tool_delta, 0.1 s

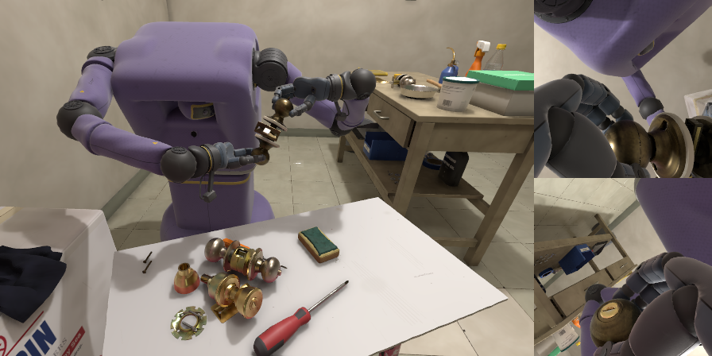R -18 279 615, 98 -7 17, -15 28 95, 40, tips 17 12 106, 26 67 106, 7 67 106. L 47 168 662, -69 36 -63, 72 28 -63, 39, tips 16 -13 106, 26 -68 107, 7 -68 107. Camera 461, 1 48 87, 100 -1 0

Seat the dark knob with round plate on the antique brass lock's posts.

R500500500500500500485t505547480i500468486m500481495 L502496499494491506486t505454480i500533486m500519495
